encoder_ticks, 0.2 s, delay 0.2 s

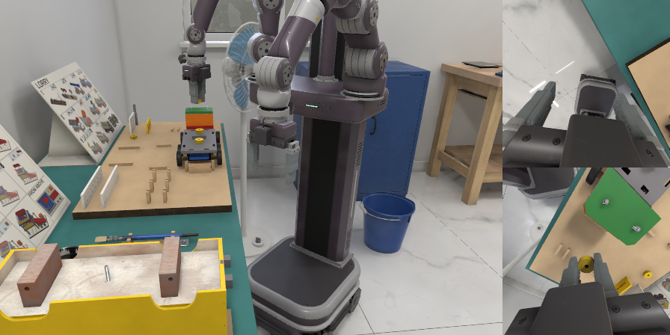R joints 42 -4 32 128 -2 24 -132, 235 -350 160, -1 -1 -100, 100 3 -1, 25. L joints -1 39 17 81 0 44 1, 524 184 125, 0 0 -100, 0 -100 0, 94. Torso joints 709. Base. Camera 1187 648 483, -72 -57 -40, -62 78 1
2528,2000,2408,3506,2029,2323,543,25,2042,2487,2236,2966,2048,2552,2054,94,709,0,0,2048

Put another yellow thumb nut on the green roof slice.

2373,1974,2360,3556,2048,2346,324,16,2042,2475,2270,2942,2048,2552,2054,94,712,0,0,2048
